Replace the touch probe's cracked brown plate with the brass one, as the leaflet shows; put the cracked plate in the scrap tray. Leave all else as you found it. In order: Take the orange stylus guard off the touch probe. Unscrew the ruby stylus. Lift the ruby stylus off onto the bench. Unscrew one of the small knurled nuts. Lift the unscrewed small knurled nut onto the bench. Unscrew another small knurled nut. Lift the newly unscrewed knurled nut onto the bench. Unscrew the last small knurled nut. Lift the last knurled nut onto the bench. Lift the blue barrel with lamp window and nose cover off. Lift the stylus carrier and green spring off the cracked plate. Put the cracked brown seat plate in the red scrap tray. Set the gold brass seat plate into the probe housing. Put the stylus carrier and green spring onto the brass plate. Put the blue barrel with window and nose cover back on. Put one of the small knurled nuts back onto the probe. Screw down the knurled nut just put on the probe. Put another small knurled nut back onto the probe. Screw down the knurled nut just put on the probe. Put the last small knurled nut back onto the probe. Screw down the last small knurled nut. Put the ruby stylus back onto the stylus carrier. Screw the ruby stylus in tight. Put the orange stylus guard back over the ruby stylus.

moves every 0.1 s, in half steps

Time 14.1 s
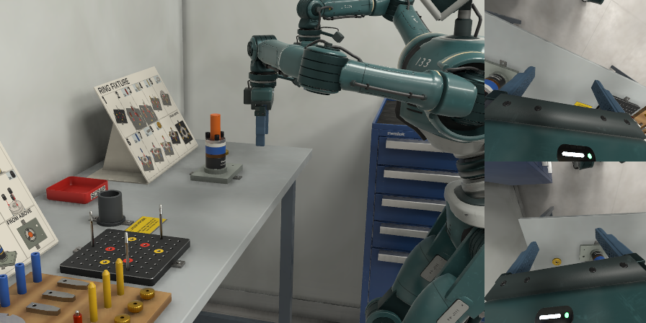C516 R549577722499600500490500401110e617521754 L513595635500600500490500401110e540543565

hold
B502501500
B507505500
B515510500
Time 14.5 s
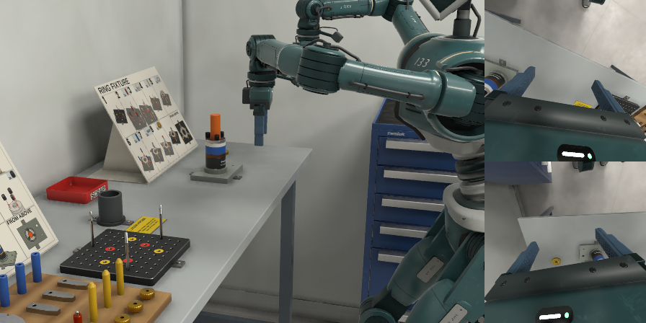C516 R547577722499600499490499401110e616521754 L512595635499600500490500401110e539543565

B523516500
B531520500
B537525500
B542528500
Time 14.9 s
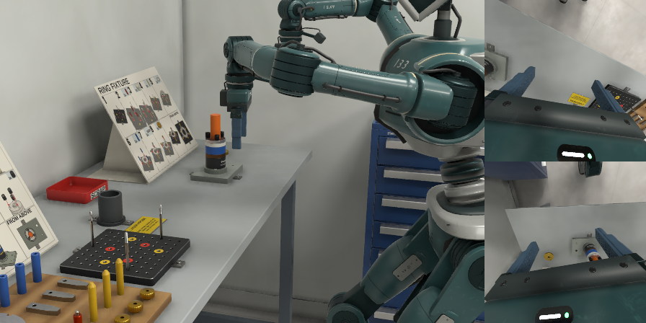C516 R532577714499600499490499401110e603521747 L497595627500600500490500401110e526543558

B547532500
B550534500
B553536500
B555537500
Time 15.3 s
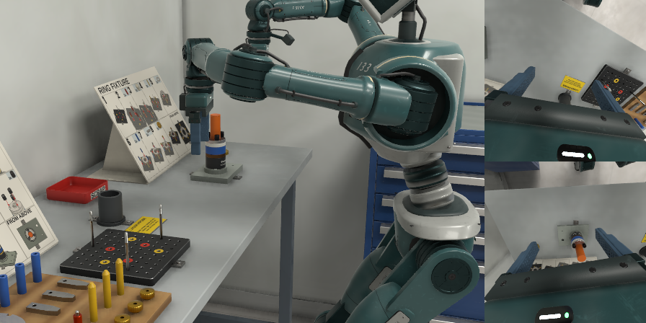C516 R509577701499600500490500401110e581521735 L474595614500600500490500401110e503543546

B557538500
B557538500
B555537501
B552535501
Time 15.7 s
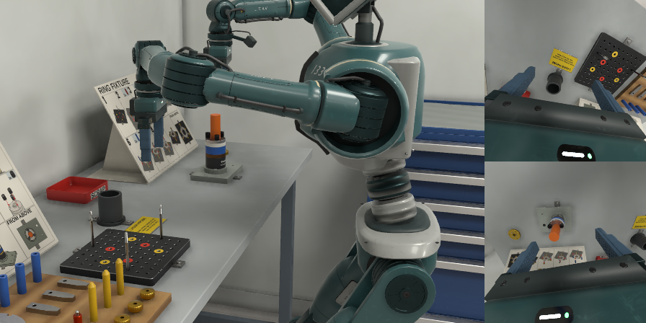C516 R483577688499600500490500401110e555521722 L448595601500600500490500400110e478543532

B548533500
B544530500
B540526500
B533522500
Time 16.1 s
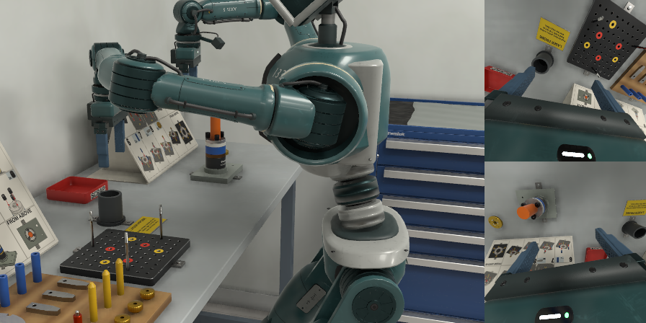C516 R464577677500600500490500401110e534521711 L428595590500600500490500400110e457543521

B526518500
B519513500
B512508500
hold
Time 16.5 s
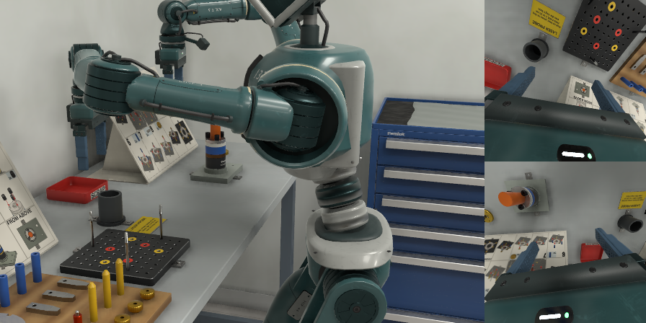C516 R456577673500600500490500401110e525521706 L421596586500600500490500400110e448543516

hold
hold
hold
hold
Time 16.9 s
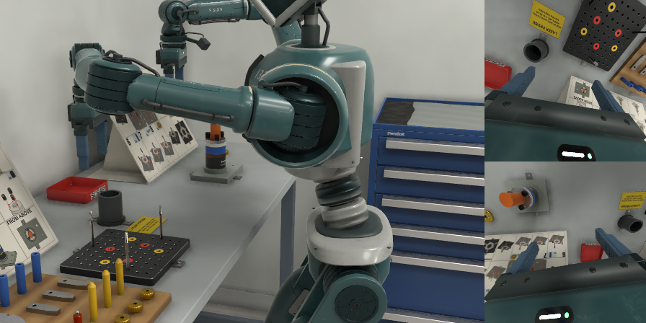C516 R457577673499600500490500401110e525521706 L421595586500600500490500400110e448543516

E497500
E479501
E450502
E422503
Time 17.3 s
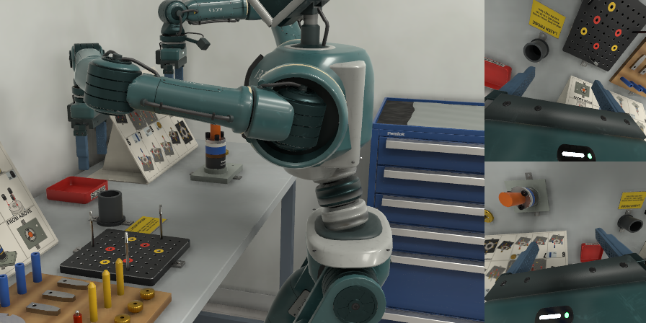C516 R457577673499600500490500401110e525521706 L421595586500600500490500400110e448543516

E410503
E422502
E451501
hold
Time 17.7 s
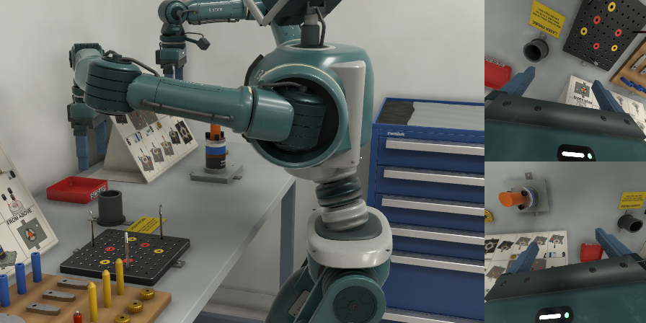C516 R457577673499600500490500401110e525521706 L421595586500600500490500400110e448543516

hold
hold
hold
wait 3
R501500504
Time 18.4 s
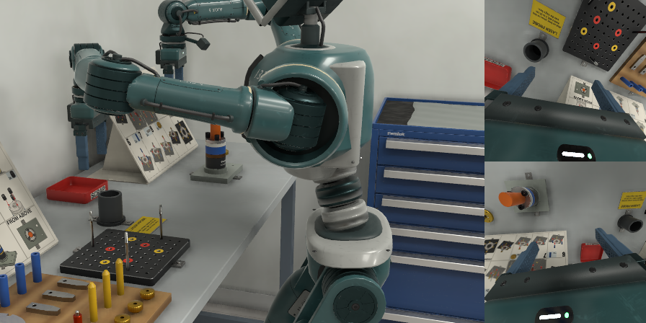C516 R457577673499600500490500401110e525521706 L421595586500600500490500400110e448543516

R506500511503502500500
R510498518503506500500e517494500
R515498527503508500500e525490497
R522498534506508500500e533492499
